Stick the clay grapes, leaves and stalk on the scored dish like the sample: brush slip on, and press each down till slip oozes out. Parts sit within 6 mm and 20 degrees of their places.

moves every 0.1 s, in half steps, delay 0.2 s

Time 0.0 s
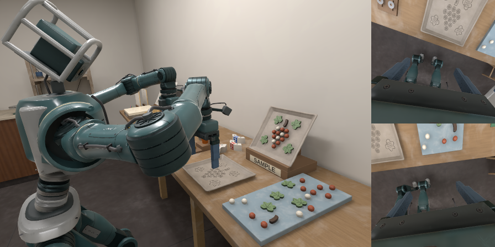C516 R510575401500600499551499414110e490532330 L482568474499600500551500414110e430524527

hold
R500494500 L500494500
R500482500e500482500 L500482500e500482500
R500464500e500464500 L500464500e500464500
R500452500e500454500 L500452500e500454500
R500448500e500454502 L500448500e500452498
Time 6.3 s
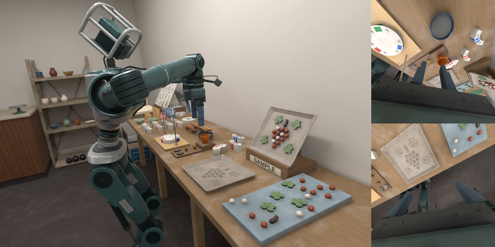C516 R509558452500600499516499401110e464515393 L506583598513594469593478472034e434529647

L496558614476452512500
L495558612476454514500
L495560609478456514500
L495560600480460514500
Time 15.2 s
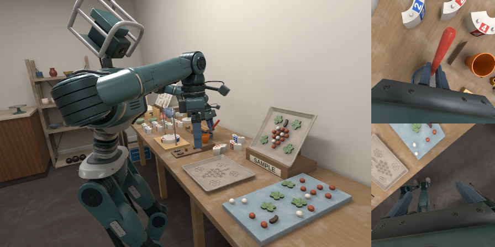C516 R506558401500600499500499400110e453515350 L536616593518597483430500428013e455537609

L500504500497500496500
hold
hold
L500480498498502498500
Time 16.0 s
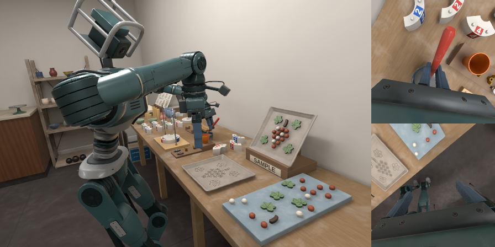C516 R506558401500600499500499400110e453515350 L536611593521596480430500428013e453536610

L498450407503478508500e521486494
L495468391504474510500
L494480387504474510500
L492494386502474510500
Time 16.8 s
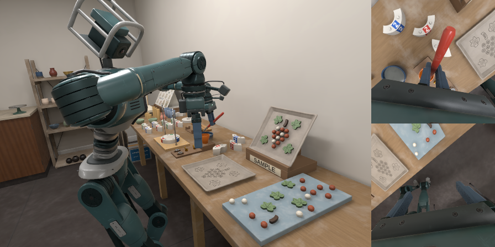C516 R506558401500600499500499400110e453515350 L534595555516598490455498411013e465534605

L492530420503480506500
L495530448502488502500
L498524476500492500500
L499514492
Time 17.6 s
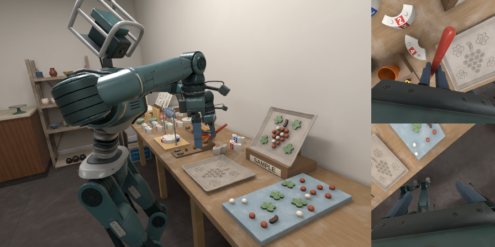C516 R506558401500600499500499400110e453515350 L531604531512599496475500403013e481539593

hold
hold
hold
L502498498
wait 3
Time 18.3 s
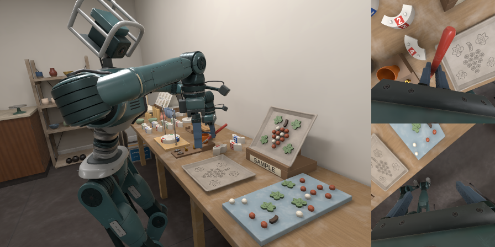C516 R506558401500600499500499400110e453515350 L532604530512599496475500403013e481539592

L500502480502494498500
L504504455502488498500
L509506421503482493500
L512506396503476491500e558514423
L509508379502472489500e561514406
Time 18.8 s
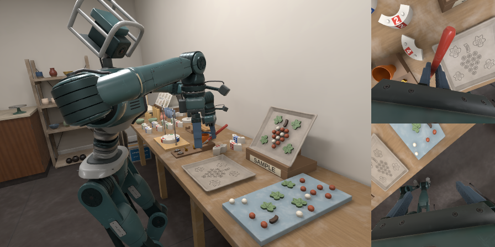C516 R506558401500600499500499400110e453515350 L532604526513599498479500402013e484540589

L509512377500472488500e555518395
L508516373500472486500e545526387
L508518375500470486500e536524380
L507524375498470486500e525524376
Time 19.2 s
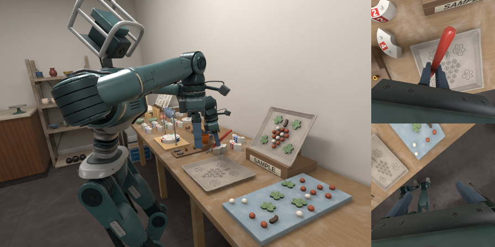C516 R506558401500600499500499400110e453515350 L534606501521598503499503400013e496543570

L504532382498474486500e511526380
L501544404498480490500
L502550433499486492500
L502542465497492494500
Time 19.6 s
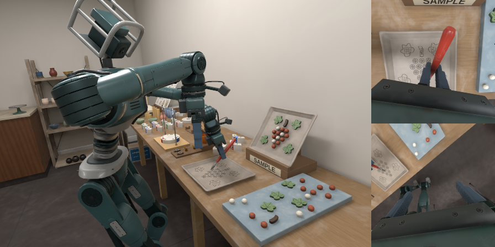C516 R506558401500600499500499400110e453515350 L536611475529595508520502402013e502549543

L500526490
L502512502
L505506503
L515506505
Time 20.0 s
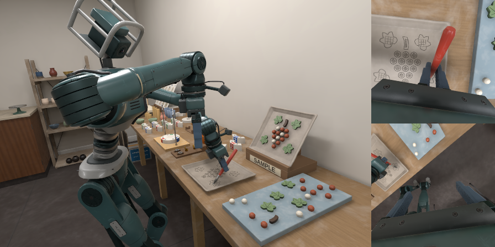C516 R506558401500600499500499400110e453515350 L536619465532594509527500404013e500554532

L526504510
L533502513
L531498513502500498500
L522488510
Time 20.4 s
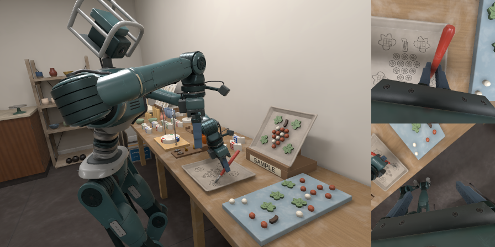C516 R506558401500600499500499400110e453515350 L538620466532594508527500404013e500554532

L518478511
L541480527
L568488543e507480515
L585500554
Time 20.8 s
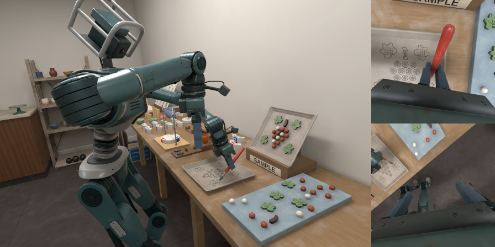C516 R506558401500600499500499400110e453515350 L544618469533594509527500404013e500552533

L580510551500500498500
L555518535
L525518514
L507512503
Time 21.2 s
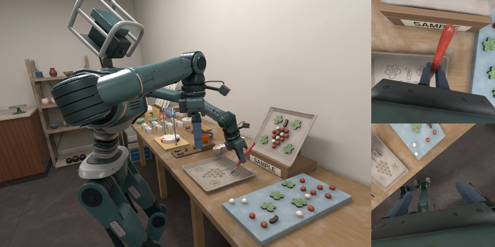C516 R506558401500600499500499400110e453515350 L560617479533594509527500404013e501550535

L501504506
L503500516
L506500523
L509500527
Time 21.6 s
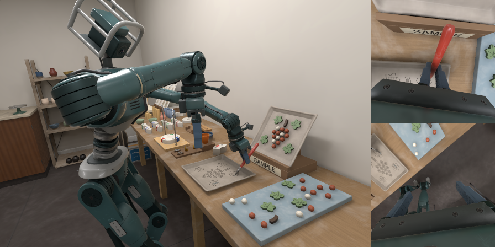C516 R506558401500600499500499400110e453515350 L563620481533594509527500404013e501551535

L507498527
L502490522500500498500
L495480519
L478480534e501482553
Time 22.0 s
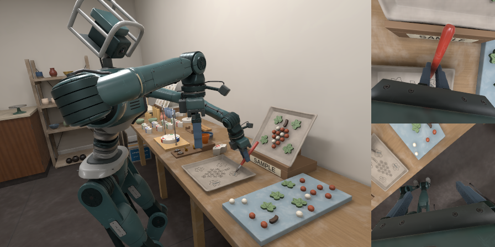C516 R506558401500600499500499400110e453515350 L564620487533594509527500404013e501551539

L463488557e495486576
L458502570
L459512568
L471518546
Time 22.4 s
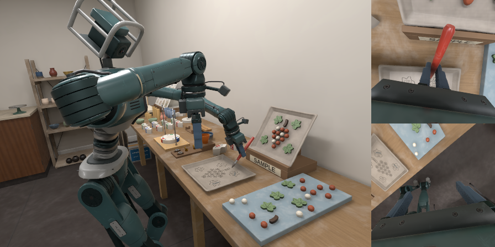C516 R506558401500600499500499400110e453515350 L560616495535593509527500404013e501548551

L485518521
L495514507
L499506506502500500500
L497500515
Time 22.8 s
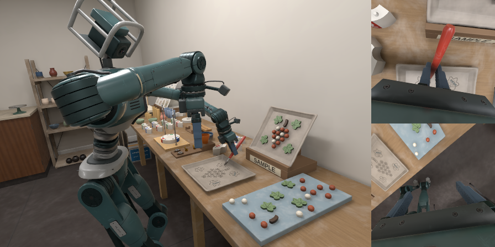C516 R506558401500600499500499400110e453515350 L554619505534594509527499404013e497550562

L492500524
L489500528
L488500526
L493500517
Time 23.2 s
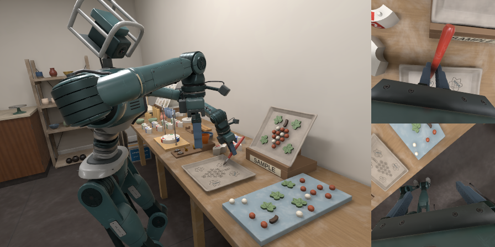C516 R506558401500600499500499400110e453515350 L553620508534593510527500404013e496550564

hold
hold
hold
hold
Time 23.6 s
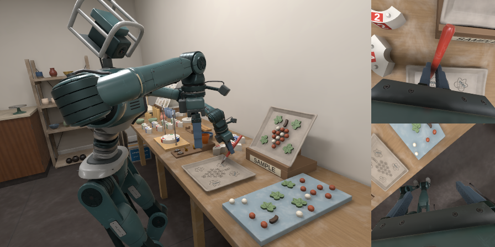C516 R506558401500600499500499400110e453515350 L552620511534593510527500404013e495550568

L500488500
L500470502
L500438514500504500500e498464525
L497416531500512502500e491450544
L493414562501522504500e474448570
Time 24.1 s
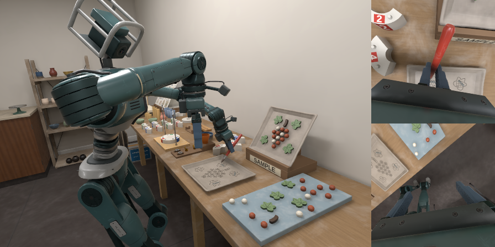C516 R506558401500600499500499400110e453515350 L552617511534593510527500404013e495549569

L490424591501532506500e454452587
L487442610501538506500
L482460619501542504500
L479476622499544504500
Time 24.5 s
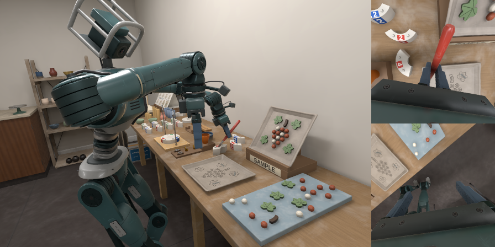C516 R506558401500600499500499400110e453515350 L550600524533594505512501401013e490538582

L477486624499546504500
L475494624500546502500
L473502623500546500500
L471512623500544498500e422490540
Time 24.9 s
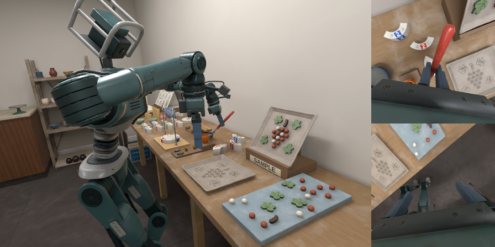C516 R506558401500600499500499400110e453515350 L546593550530595493479500402013e472534601

L469522623500544498500e430492531
L468534617499542496500e441496523
L468546609499538496500
L476560581499530496500
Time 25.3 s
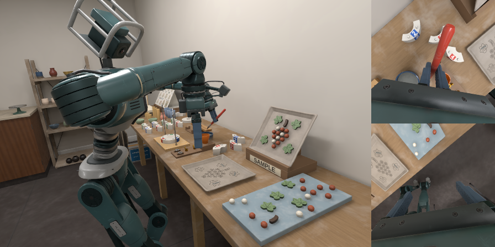C516 R506558401500600499500499400110e453515350 L540595576527595483449499414013e455532610

L485566553499520496500
L496562523502510498500
L504550501
L507534493
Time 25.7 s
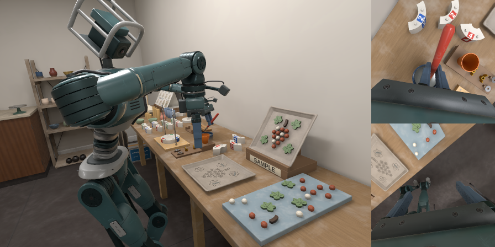C516 R506558401500600499500499400110e453515350 L534607595525594476432499427013e449534612

L503522495
L502512500
L500504500498500500500
L500504500498500498500
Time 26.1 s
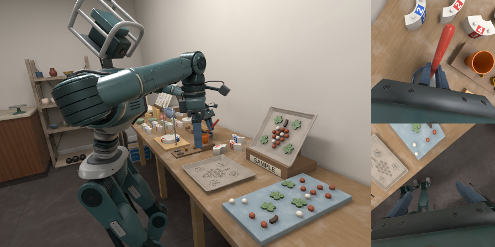C516 R506558401500600499500499400110e453515350 L535615595525594476430500428013e451536611

hold
L500504498497502496500
hold
hold
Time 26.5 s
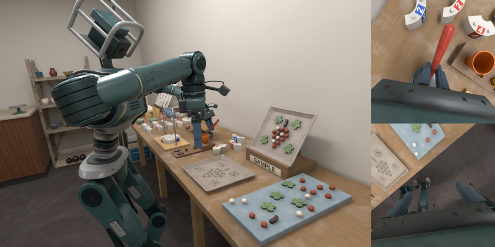C516 R506558401500600499500499400110e453515350 L535615595525594476431500428013e451536611

L500506500498500498500
hold
hold
L500480500
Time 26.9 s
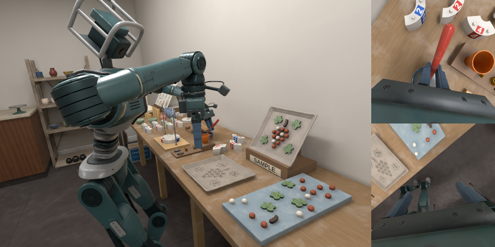C516 R506558401500600499500499400110e453515350 L535615595526593475430500428013e451536611

L499454496
L499430480500496500500
L496424456501492504500
L497434427503488506500
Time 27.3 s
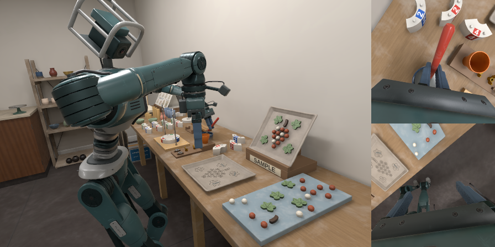C516 R506558401500600499500499400110e453515350 L535611594527593474430500428013e449535611

L495450401503484508500
L492466386501480508500e527490493
L491478382502478510500
L491488380504478510500
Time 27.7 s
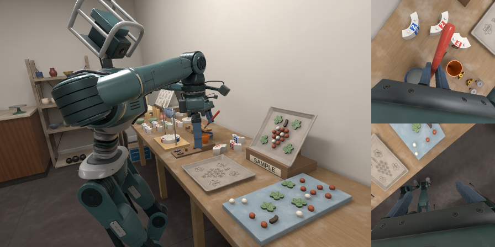C516 R506558401500600499500499400110e453515350 L534597580525594478437499422013e449532612

L491496380503476508500
L491502380503476506500
L489506382503478508500
L487512382503478508500e582512445
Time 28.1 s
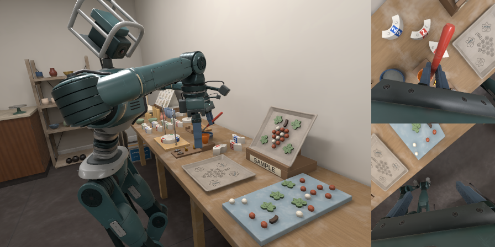C516 R506558401500600499500499400110e453515350 L532594554523596485451498413013e460532607

L488518384503476506500e582508437
L488524395503478506500e575514432
L491528412503482504500
L494528442500488502500
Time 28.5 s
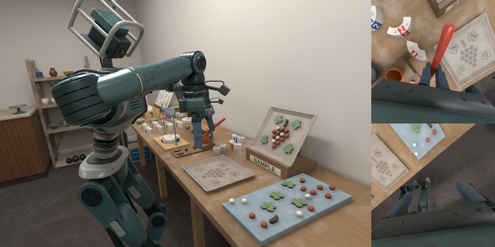C516 R506558401500600499500499400110e453515350 L530596528520598492466499406013e478535596

L495524470500494502500
L498516488
hold
L500502498
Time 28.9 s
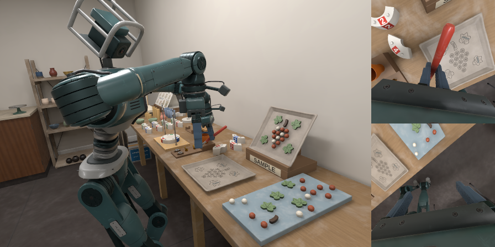C516 R506558401500600499500499400110e453515350 L528602515519598495475500403013e487539586

hold
hold
L508502488502492498500
L518506475501480494500
L531514454502466487500
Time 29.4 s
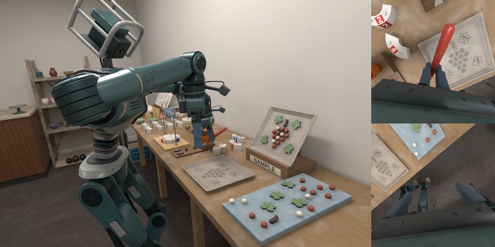C516 R506558401500600499500499400110e453515350 L528603514519598495475500403013e487539585

L538522440503454481500
L541536430500448478500
L539546430498450476500e531536411
L527554447499464482500
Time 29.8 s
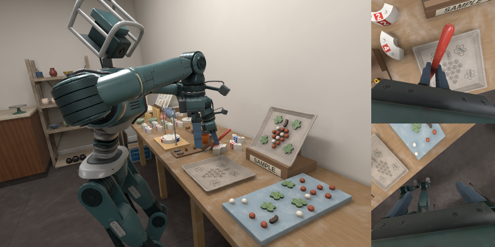C516 R506558401500600499500499400110e453515350 L534606506527596502498503400013e494543574

L515554469498480488500
L506542489499490494500
L502526498
L500512498
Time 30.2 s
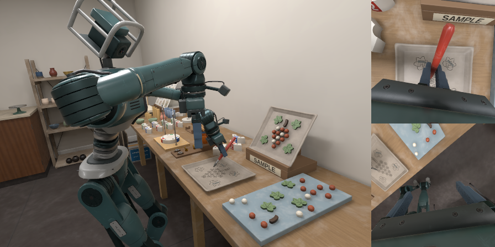C516 R506558401500600499500499400110e453515350 L540617494538592510526500403013e498551559

L501506496
L504506489
L507504481
L510494476
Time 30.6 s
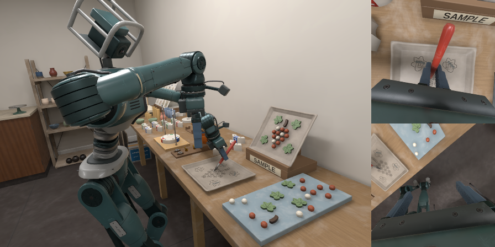C516 R506558401500600499500499400110e453515350 L541620494538592511527501404013e498552557

L511486480
L514494485
L512510488
L508512490
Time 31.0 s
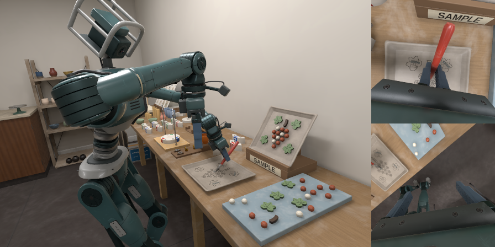C516 R506558401500600499500499400110e453515350 L542619490538592511527500404013e499552554

L503504493
L506500489500500498500
L507500483
L504492479
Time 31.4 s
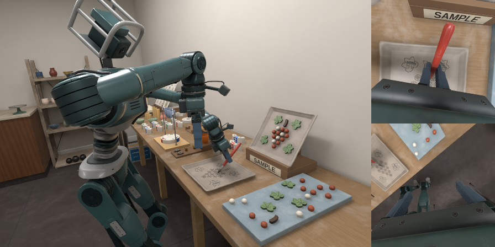C516 R506558401500600499500499400110e453515350 L544620488538592511527500404013e499553551

L499486480e506488487
L497494480
L497510482
L500514490
